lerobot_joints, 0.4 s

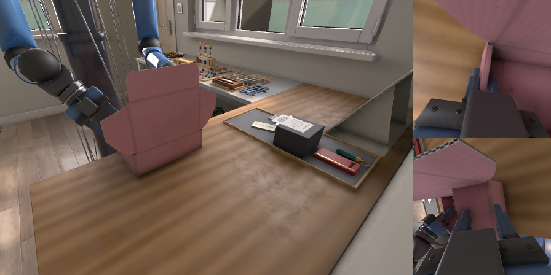R joints -5 -12 115 29 -75 11, 443 -82 881, 39 50 -77, 0 -84 -54, 48. L joints -15 -13 102 -9 -58 17, 459 144 792, 53 -1 -85, 0 -100 1, 13. Torso joints 720. Base. Camera 963 -205 1158, -66 54 -53, 64 77 0
{"right_j1.pos": -4.7, "right_j2.pos": -12.4, "right_j3.pos": 114.7, "right_j4.pos": 28.5, "right_j5.pos": -75.0, "right_j6.pos": 11.1, "right_grip.pos": 51, "left_j1.pos": -14.8, "left_j2.pos": -13.3, "left_j3.pos": 102.3, "left_j4.pos": -8.6, "left_j5.pos": -58.0, "left_j6.pos": 17.3, "left_grip.pos": 14, "t1.pos": 720.3, "forward.pos": 0.0, "left.pos": 0.0, "turn_left.pos": 0.0}

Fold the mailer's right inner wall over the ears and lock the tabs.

{"right_j1.pos": -15.9, "right_j2.pos": -11.6, "right_j3.pos": 114.1, "right_j4.pos": 10.0, "right_j5.pos": -72.2, "right_j6.pos": 19.8, "right_grip.pos": 76, "left_j1.pos": -15.0, "left_j2.pos": -13.1, "left_j3.pos": 101.9, "left_j4.pos": -8.8, "left_j5.pos": -57.9, "left_j6.pos": 17.0, "left_grip.pos": 0, "t1.pos": 720.1, "forward.pos": 0.0, "left.pos": -0.2, "turn_left.pos": 0.0}
